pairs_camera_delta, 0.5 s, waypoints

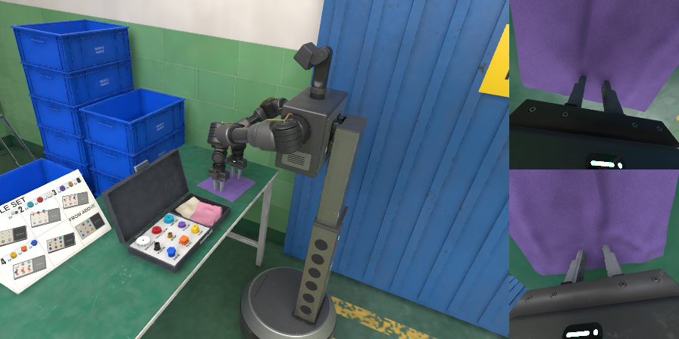R -109 37 1996, -8 86 50, -85 -32 41, 32. L -199 104 1864, -8 86 50, 85 32 -42, 30. Base. Camera 1845, 8 -86 -50

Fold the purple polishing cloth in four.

R: position x=+0 y=+2 z=+1 rotation rx=+0.0 ry=-0.1 rz=+0.0 grip=-6 | L: position x=-1 y=+3 z=+1 rotation rx=+0.0 ry=+0.0 rz=+0.1 grip=-4 | base forward=+0 left=+0 turn_left=+0.0
